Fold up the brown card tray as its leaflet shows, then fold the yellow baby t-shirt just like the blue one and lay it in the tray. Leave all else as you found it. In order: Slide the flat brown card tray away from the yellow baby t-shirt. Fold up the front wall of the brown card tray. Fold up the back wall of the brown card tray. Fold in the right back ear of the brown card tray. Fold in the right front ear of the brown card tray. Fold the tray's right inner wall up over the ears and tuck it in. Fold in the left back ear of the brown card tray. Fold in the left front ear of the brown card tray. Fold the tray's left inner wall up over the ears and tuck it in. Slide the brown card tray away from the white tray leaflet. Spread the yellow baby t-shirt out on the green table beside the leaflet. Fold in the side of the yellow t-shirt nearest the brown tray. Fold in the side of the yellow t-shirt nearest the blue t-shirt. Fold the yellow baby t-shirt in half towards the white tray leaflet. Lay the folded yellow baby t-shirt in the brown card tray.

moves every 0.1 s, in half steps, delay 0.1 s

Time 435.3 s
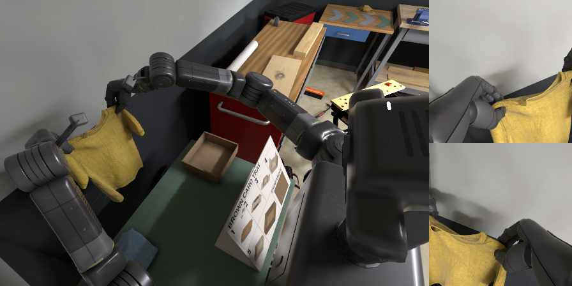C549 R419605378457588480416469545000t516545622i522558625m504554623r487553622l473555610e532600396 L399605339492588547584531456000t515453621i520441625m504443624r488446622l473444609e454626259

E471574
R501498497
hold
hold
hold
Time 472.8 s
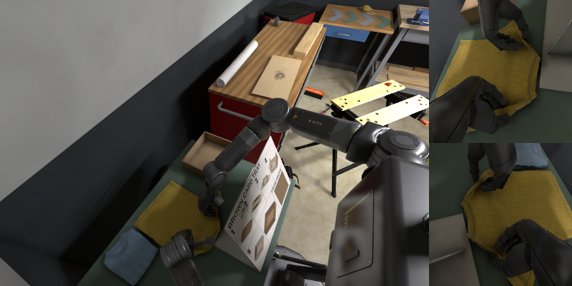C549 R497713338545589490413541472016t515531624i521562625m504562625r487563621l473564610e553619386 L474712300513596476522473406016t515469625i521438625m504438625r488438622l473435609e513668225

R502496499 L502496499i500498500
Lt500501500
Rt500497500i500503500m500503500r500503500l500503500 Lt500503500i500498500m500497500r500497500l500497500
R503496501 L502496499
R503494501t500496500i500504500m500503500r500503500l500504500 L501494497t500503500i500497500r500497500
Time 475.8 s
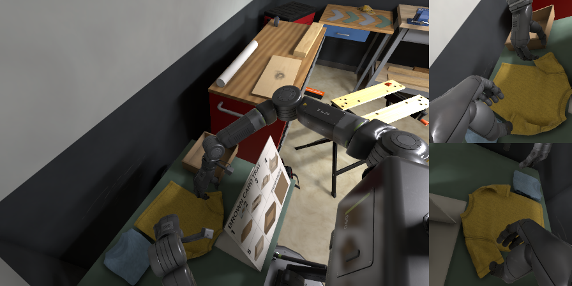C549 R492695354527596506428525435040t515520624i521574625m504575625r487576622l473578610e562613395 L466675304500600499538499407047t515484625i521422625m504422626r488422622l472420609e507663223

Rt500499500i500501500e493494497
R502498499 L501500497500500500500
L501498497
Le506508506
Le518520526
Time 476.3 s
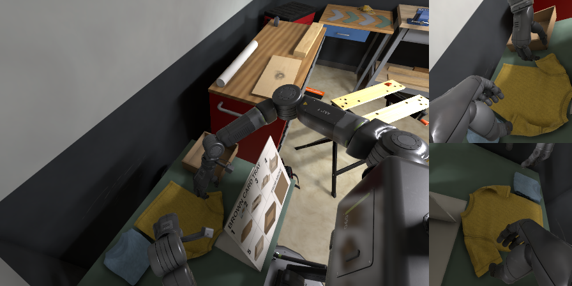C549 R492695354527596506428524435042t515519624i521575625m504575625r487576622l473577610e561612395 L466675304500600499538499407047t515484625i521422625m504422626r488422622l472420609e508664224

Le533528546
L503496501501500502500e538528554
R502498499 Le538524559
Le537520561
Le527512549
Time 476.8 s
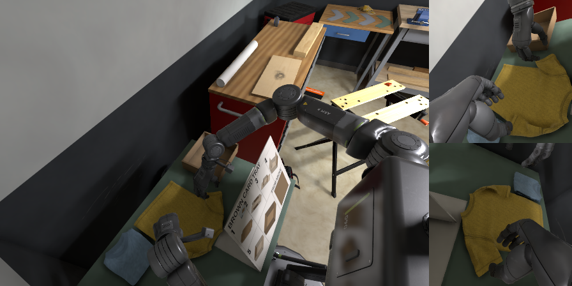C549 R492695354527596506428524435042t515519624i521575625m504575625r487576622l473577610e561612395 L466675304500600500538500407047t515484625i521422625m504422626r488422622l472420609e517671238

hold
hold
hold
R503498498
R506498499 B502501500
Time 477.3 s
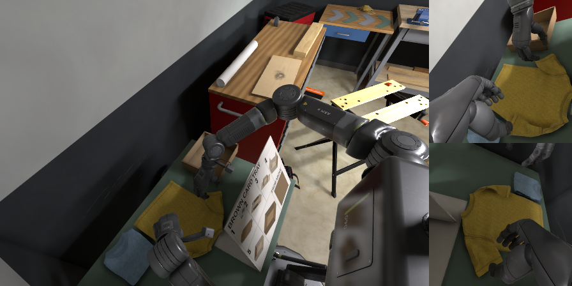C549 R492695354527596506428524435042t515519624i521575625m504575625r487576622l473577610e562612395 L466675304500600500538500407047t515484625i521422625m504422626r488422622l472420609e519672240

R510498501 B504502500
R513498502 B505503500
R516498500 L499500498 B506504500
R521498499 B508506500
R524498502 B510506500
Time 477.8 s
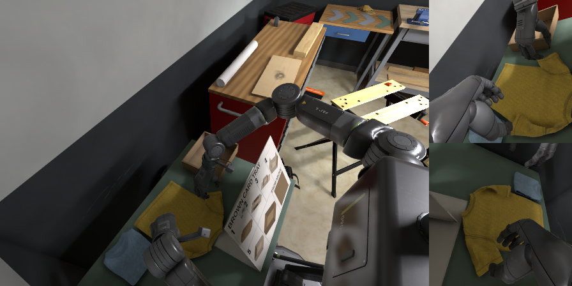C549 R493695354527596506428524435042t515519624i521575625m504575625r487576622l473577610e561612397 L463675304500600500538500407047t515484625i521422625m504422626r488422622l472420609e515672240

R526498501 B511507500
R529498501 B512507500
R532498502 B512508500
R534496503 B513508500
R536496501 B514509500
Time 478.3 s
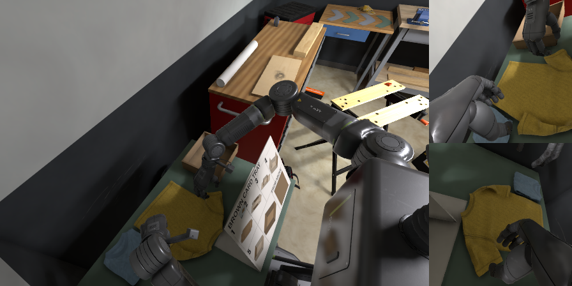C549 R493695354527596506428524435042t515519624i521575625m504575625r487576622l473577610e559611400 L455675303500600500538500407047t515484625i521422625m504422626r488422622l472420609e508672239

R533498501 B513508500
R532500502 B513508500
R532498502e521490511 B513508500
R532496502 B512508500
R528498499 B511507500
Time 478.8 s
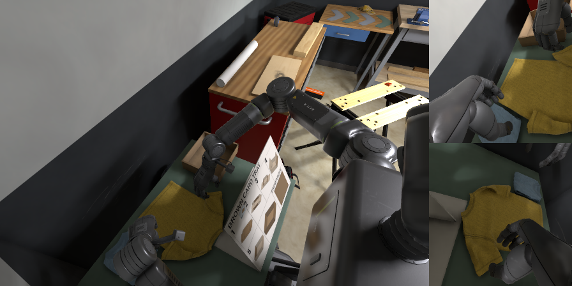C549 R492695354527596506428524435042t515519624i521575625m504575625r487576622l473577610e557609402 L446675302500600500538500407047t515484625i521422625m504422626r488422622l472420609e499672238

R528498499 B511507500
R524498502 B510506500
R520498502 B508505500
R516498500 B506504500
R514498501 B505503500
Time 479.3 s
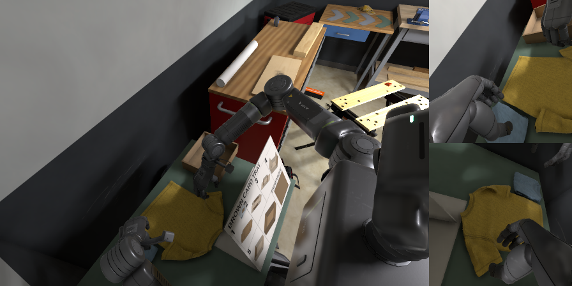C549 R492695354527596506428524435042t515519624i521575625m504575625r487576622l473577610e556608403 L440675302500600500538500407047t515484625i521422625m504422626r488422622l472420609e494672238

R511498498 B503502500
hold
R503498498
hold
hold
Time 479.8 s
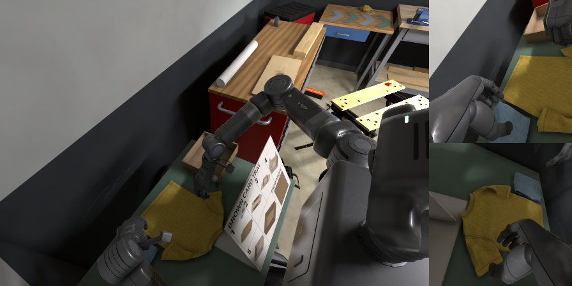C549 R493695354527596506428524435042t515519624i521575625m504575625r487576622l473577610e556608404 L440675302500600500538500407047t515484625i521422625m504422626r488422622l472420609e493672237

hold
hold
R502506503498486504500t500501500r500499500
R504514507494472509500t500506500i500497500m500499500r500498500l500499500
R505516509493466511500t500501500i500498500m500498500
R505516509493466511500t500506500i500497500r500498500l500498500
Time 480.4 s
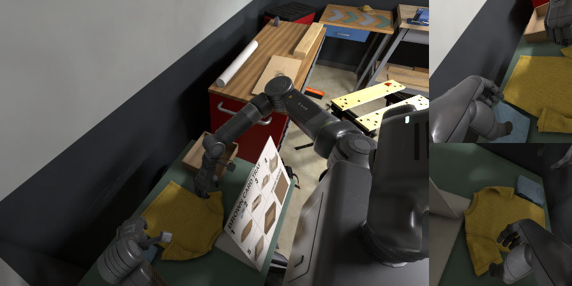C549 R493697355522597507436520425038t515521624i521574625m504575625r487574622l473577610e557612404 L440675302500600500538500407047t515484625i521422625m504422626r488422622l472420609e493672237

R506516510493466511500t500499500i500499500l499500500
R506518510493466511500t500504500i500498500r500498500l500498500
R503518510493466511500t500509498i500495499m500497499
R503516510493464511500t500499500i500500501m500500501l500497500
R503516510493464511500t500503500i500498500m500498500
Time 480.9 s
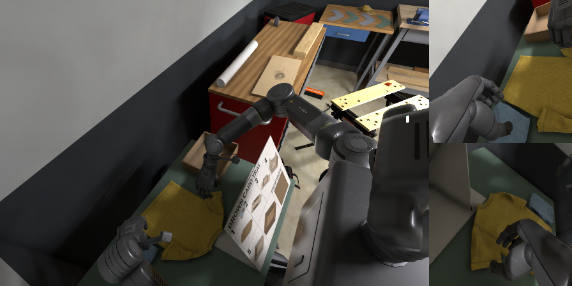C549 R494702358510599505461509408028t515528623i521570625m504572625r487572622l473575610e560619403 L440675302500600500538500407047t515484625i521422625m504422626r488422622l472420609e493672237

R505518509493466511500t500496501i500500501r500499500e494518494
R505518509493466511500t500501500i500498500m500499500l500499500
R503516510494468509500t500497500i500500499m500498500
R501520506496480505500i500500499
R503524501499492503500i500501500
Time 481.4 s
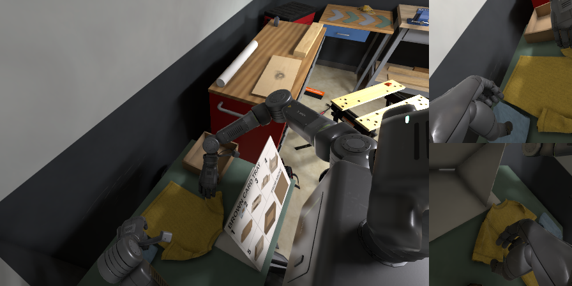C549 R494707361501600500490500400030t515525624i521569625m504571625r487571622l473573610e558624401 L440675302500600500538500407047t515484625i521422625m504422626r488422622l472420609e493672237

R502526499
R502526499
R502524499
R502522499
R502514499
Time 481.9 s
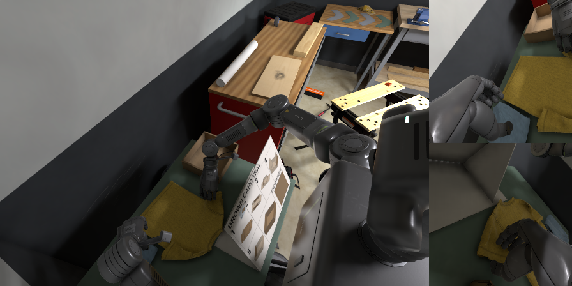C549 R494715361500600500492500400032t515523624i521570625m504570625r487571622l473573610e557628400 L440675302500600500538500407047t515484625i521422625m504422626r488422622l472420609e493672237

hold
hold
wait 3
R499496498
hold
hold
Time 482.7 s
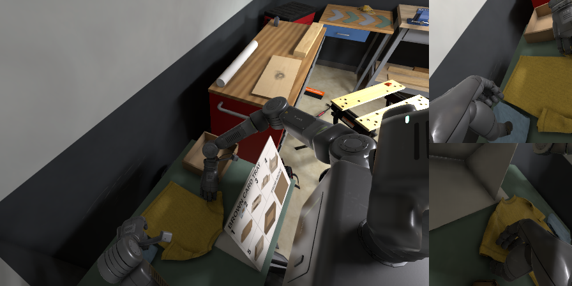C549 R494716362500600500492500400032t515523624i521570625m504570625r487571622l473573610e557628400 L440675302500600500538500407047t515484625i521422625m504422626r488422622l472420609e493672237

R501498497
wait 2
R501500497
R501502497
R501504497
R501504497
R502504499
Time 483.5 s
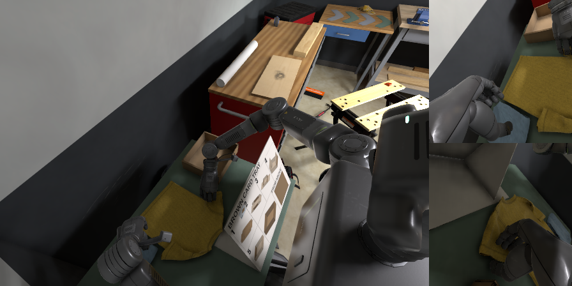C549 R494717361500600500492500400031t515523624i521570625m504569625r487571622l473573610e557629399 L440675302500600500538500407047t515484625i521422625m504422626r488422622l472420609e493672237

R502504499t500502500i500499500m500499500r500498500l500498500
Rt500505500i500498500r500494500l500494500
R501502497t500501500r500498500l500499500
R501502497t500502500r500496500l500496500
R501502497t501510498i500494499m500497500r500496500l500496500
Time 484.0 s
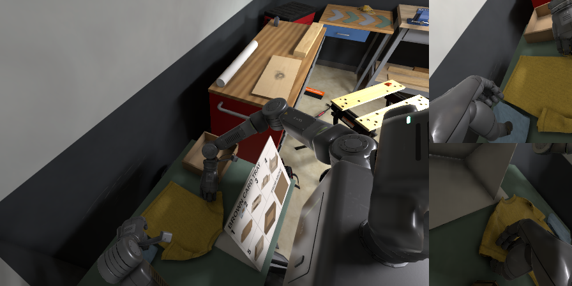C549 R494717361500600499492499400027t515526624i521568625m504568625r487567622l473569610e557629399 L440675302500600500538500407047t515484625i521422625m504422626r488422622l472420609e493672237

R502502496t500501500i500499500m500500501r500498500l500498500
R502504496t501509498i500495499m500498500r500497500l500497500
R502502496t501517495i499490498m500495499r500497500l500497500
R502502496t502524491i499487496m500493498
R502502496t502519492i500489496r500497500l500497500
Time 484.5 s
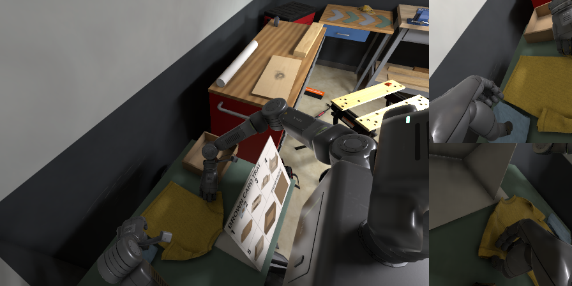C549 R494717360500600500492500400006t516541621i521560624m504563624r487562622l473564610e557629399 L440675302500600500538500407047t515484625i521422625m504422626r488422622l472420609e493672237

R501502495t501512495i500491497m500495499r500497500l500497500
hold
R501502495m500497500r500498500l500498500
Rt501513495i499489497m500497500r500497500l500497500
R501504495m500497499
R501502495i500488496m500497499
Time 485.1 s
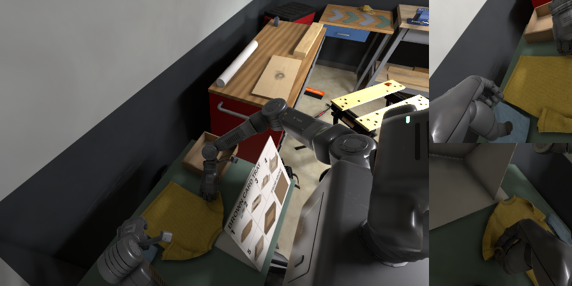C549 R494717360500600500492500400000t516545620i520558624m504557623r487558622l473560610e556630399 L440675302500600500538500407047t515484625i521422625m504422626r488422622l472420609e493672237

R501504495t502515493i500487496m500496499r500498500l500498500
R501504495
R503502493r500498500l500498500
R503502493t502516493i499487495m500497499r500498500l500498500
R501504495
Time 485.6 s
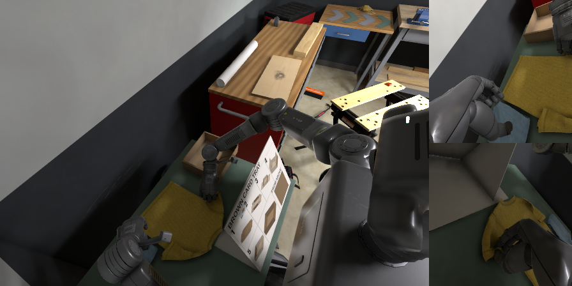C549 R494717359500600500492500400000t516545621i521557624m504555623r487555622l473557610e556630399 L440675302500600500538500407047t515484625i521422625m504422626r488422622l472420609e493672238

Rt502517492m501497499
Ri500486495m501496499r500499500
R502502496l500499500
hold
Rt502518492r500499500
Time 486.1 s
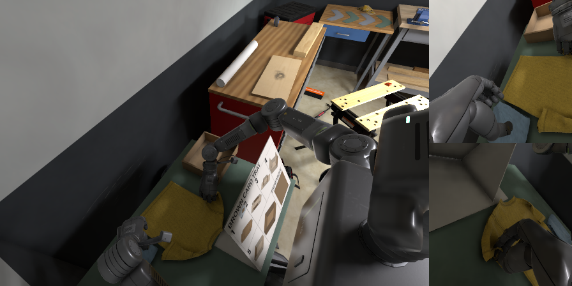C549 R493717358500600500492500400000t517545621i522557625m505554624r487553622l473555610e556630399 L440675302500600500538500407047t515484625i521422625m504422626r488422622l472420609e493672237

Ri498486495
Rm500496498l500499500
Ri498485494m500495498r500499500
Rt502519491
R499496498
R497488495502504499500
R496480493502508499500i500484494l500499500
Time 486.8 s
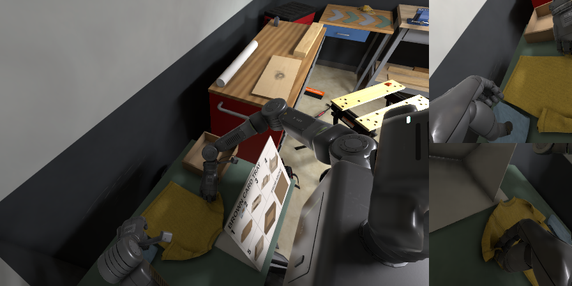C549 R494716358500600500491500400000t516546621i520557625m504554624r487552622l473554610e556629399 L440675302500600500538500407047t515484625i521422625m504422626r488422622l472420609e493672237

R497472490500510500500
R497468488500510500500r500499500
R493470485501512502500m500495498
R490472480501514502500
R488474477500514500500
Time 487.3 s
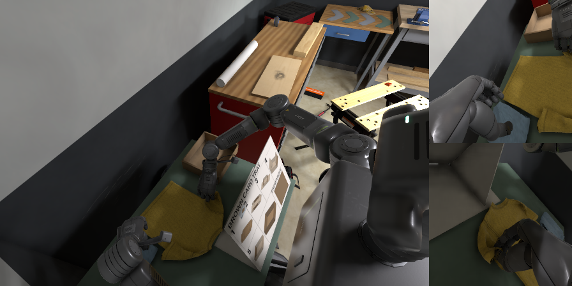C549 R492710356500600501481501402000t516546622i522557626m504554624r487551622l473553610e558625401 L440675302500600500538500407047t515484625i521422625m504422626r488422622l472420609e493672237

R486474478500514500500t502519491m500495498
R485476476500514500500
R489476474500514500500l500499500
R486480473500516500500t502520490i498483493m501495497e488484500
R483486468500518500500r500499500e482486497
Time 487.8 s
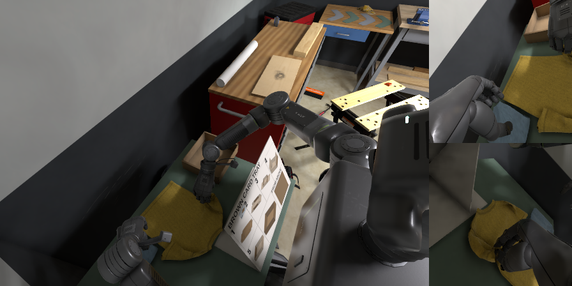C549 R488703349500600500469500405000t516546622i522557626m504554624r487551622l473553610e556622401 L440675302500600500538500407047t515484625i521422625m504422626r488422622l472420609e493672237

R481488465500520500500e481490495
R483490464500520500500e481490495
R482488467500520500500
R483490468500518500500
R489492478499512503500
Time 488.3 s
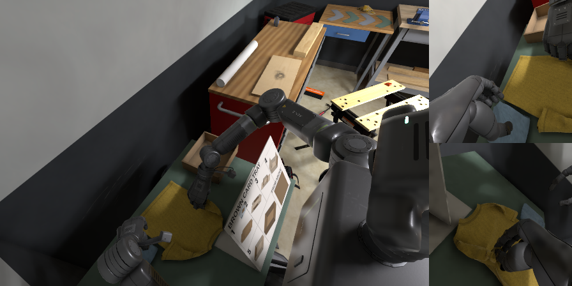C549 R483701341501600500452501412000t516546622i521557626m504554624r487550622l473552610e551619400 L440675302500600500538500407047t515484625i521422625m504422626r488422622l472420609e493672237

hold
hold
hold
hold
hold
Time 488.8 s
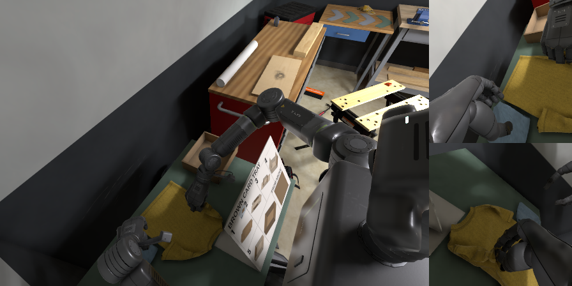C549 R482701339500600500449500414000t516546622i521557626m504554624r487550622l473552610e551619400 L440675302500600500538500407047t515484625i521422625m504422626r488422622l472420609e493672237

R494502487503510498500
R486508478504520495500
R484508470502522496500
R482508471503522498500
R485510472505522497500
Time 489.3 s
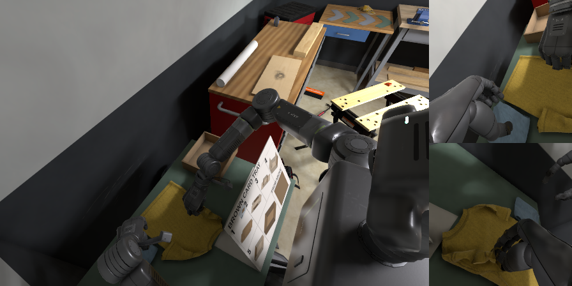C549 R479703334503600502437503423000t516546622i521557626m504554624r487550622l473552610e544618397 L440675302500600500538500407047t515484625i521422625m504422626r488422622l472420609e493672237

R485512472505522497500
R485518472507522496500e467512476
R482526471507522493500
R482528471506520491500
R483526473507518493500
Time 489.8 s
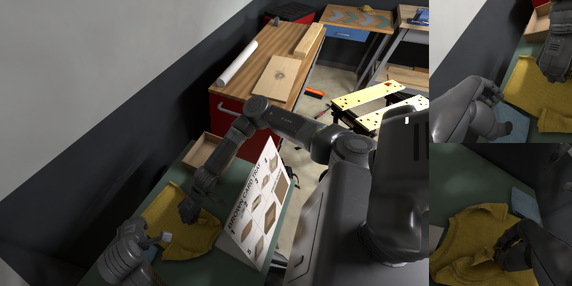C549 R474709327509599507423512437000t516546622i521557626m504554624r487550622l473552610e536622390 L440675302500600500538500407047t515484625i521422625m504422626r488422622l472420609e493672237

R492516484
R499504494502504499500
hold
hold
hold
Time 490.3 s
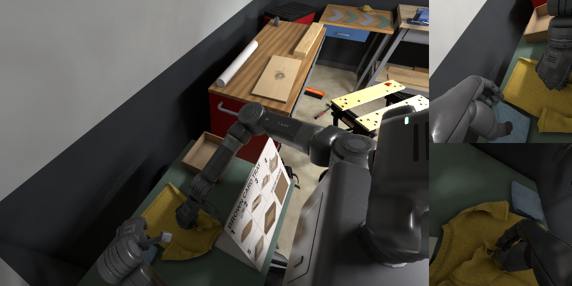C549 R473711325512599508421514441000t516546622i521557626m504554624r487550622l473552610e533624388 L440675302500600500538500407047t515484625i521422625m504422626r488422622l472420609e493672237

hold
hold
R503500501
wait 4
R498500492502500499500
R493502488504502495500
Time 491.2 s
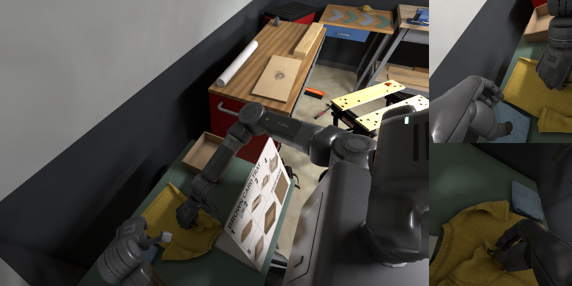C549 R473711325512599509421514441000t516546622i521557626m504554624r487550622l473552610e533625387 L440675302500600500538500407047t515484625i521422625m504422626r488422622l472420609e493672237

R491504485504502495500
R492504486504502495500
R492504486504504495500
R493504488
R495502491502502499500
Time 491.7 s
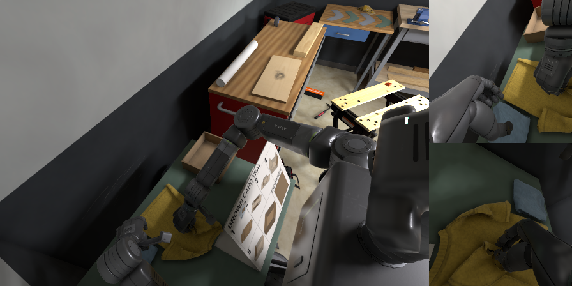C549 R471713322516598512420520443000t516546622i521557626m504554624r487550622l473552610e528626382 L440675301500600500538500407047t515484625i521422625m504422626r488422622l472420609e493672237

hold
hold
hold
hold
R502496499t502517492i499484494m500495498r500501500
R499496498t500506497i500491496m500499499r500504500l499504500
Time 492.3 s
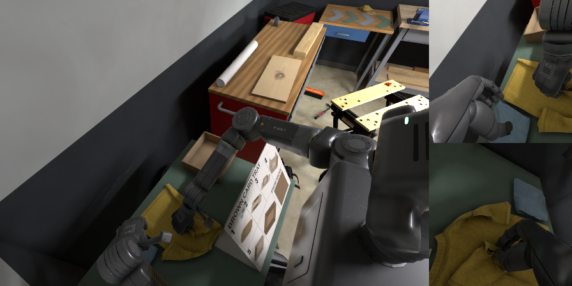C549 R470713321517598512420521444000t516546622i521558626m504554624r487550622l473552610e528626382 L440675302500600500538500407047t515484625i521422625m504422626r488422622l472420609e493672237

R498496497t499493502i500499499m500504501r500509500l500507500
R498496497t499490503i501501500
R498496497t499484503i500505500m500509501r500509500l500508500
R498496497t499490502i500503500m500504501r500503500l500505500
R498496497t500491500i500506500m500507500r500506500l500507500
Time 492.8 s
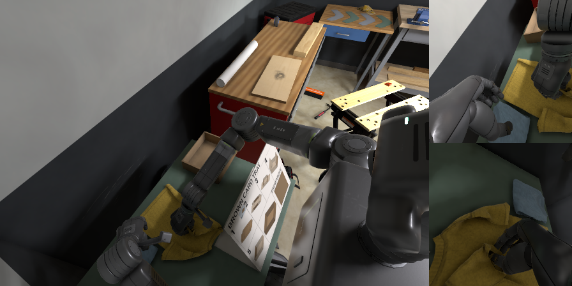C549 R469713321517598512420521444014t515532625i521561626m504561625r487561622l472562610e527626381 L440675301500600500538500407047t515484625i521422625m504422626r488422622l472420609e493672237

R498494497t500499500i500501500m500501500r500502500l500503500
R497492495t500496500i500505500m500505500r500506500l500506500
R496488493t500499500i500502500m500501500r500502500l500502500
R494488494t500495500i500506500m500505500r500506500l500506500
R494488494t500499500i500501500m500501500r500501500l500501500
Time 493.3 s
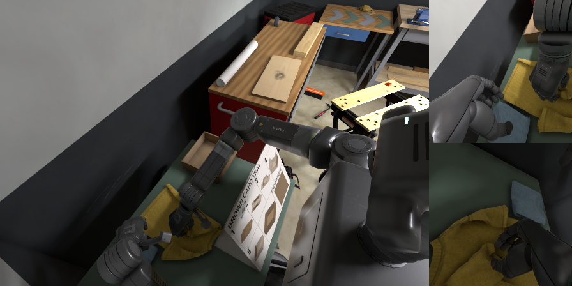C549 R468711319517598512420521444023t515528625i521566626m504566625r487566622l473568610e526625380 L440675301500600500538500407047t515484625i521422625m504422626r488422622l472420609e493672237

R494488494t500495500i500505500m500505500r500505500l500505500
R494484494t500496500m500504500
R492474498497500502500
R489466502496500505500
R490462506495500508500e507478515
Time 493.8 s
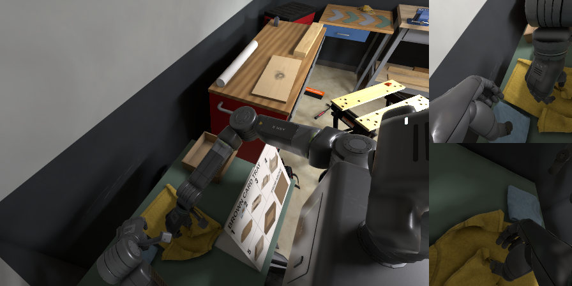C549 R465705319515598510420518443033t515523625i521571626m504571625r487571622l473573610e526623381 L440675301500600500538500407047t515484625i521422625m504422626r488422622l472420609e493672237

R493462504495500508500
R497476502
hold
R502498499
hold
R499498503499498503500
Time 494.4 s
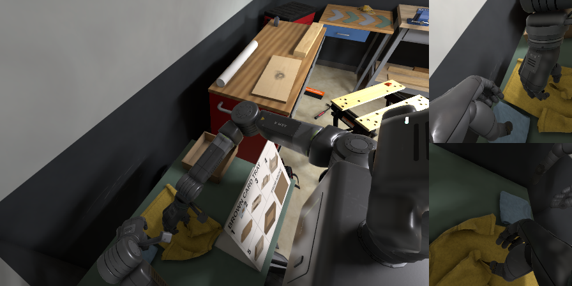C549 R463701319512599508419515443033t515523625i521571626m504571625r487571622l473573610e526620383 L440675301500600500538500407047t515484625i521422625m504422626r488422622l472420609e493672237

R491496527500494504500
R482494555501490506500
R476492568500488507500
R477492570500488507500
R476492568501488509500
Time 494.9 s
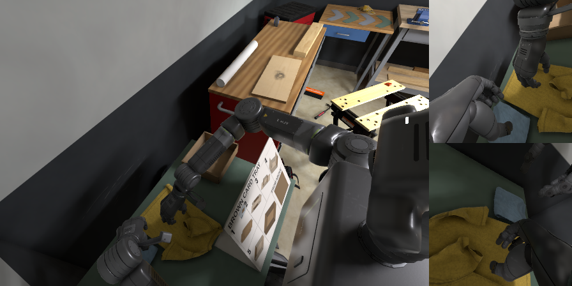C549 R458700333506599509424511436033t515523625i521571626m504571625r487571622l473573610e531618387 L440675302500600500538500407047t515484625i521422625m504422626r488422622l472420609e493672237

R475492567502488508500
R476494568502488508500
R478496567501488509500r500501500l500501500
R477504566501488509500
R475510562502486511500t500499500i500501500m500501500
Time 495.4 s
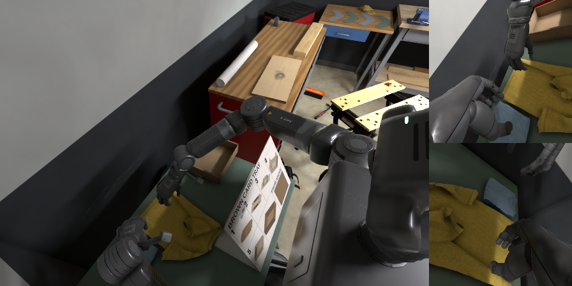C549 R451699351497599510430506429033t515523625i521571626m504571625r487572622l473573610e535621390 L440675302500600500538500407047t515484625i521422625m504422626r488422622l472420609e493672237

R476516557502486511500
R476518557502486511500r500501500l500501500
R474518558502486511500
R475518555502488511500
R486522534e489518481
